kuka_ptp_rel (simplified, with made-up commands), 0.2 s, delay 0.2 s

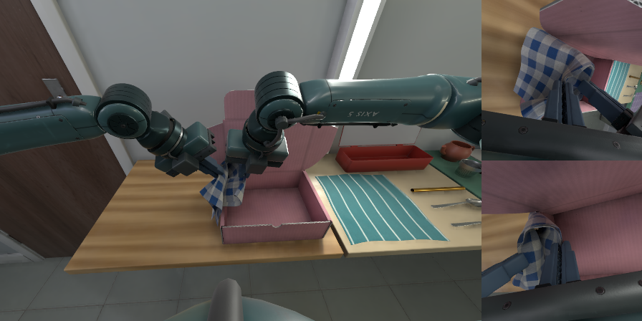R joints 106 31 -91 118 -95 78 90, 423 -33 145, 35 18 -92, 1 -98 -19, 3. L joints 101 44 -89 121 92 -58 84, 420 31 155, 26 -54 -80, 0 -83 56, 3. Torso joints 259. Base. Camera 115 -5 420, 79 -5 -61, -6 -100 0

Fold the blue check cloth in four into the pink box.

R: PTP_REL {A1 -1.43, A2 3.97, A3 -4.10, A4 2.36, A5 -3.77, A6 -1.76, A7 -1.62}
R: GRIP(4.8)
L: PTP_REL {A1 -2.90, A2 -4.84, A3 -2.01, A4 -1.60, A5 -6.52, A6 2.37, A7 4.70}
L: GRIP(4.3)
SET_torso({t1 1.2})
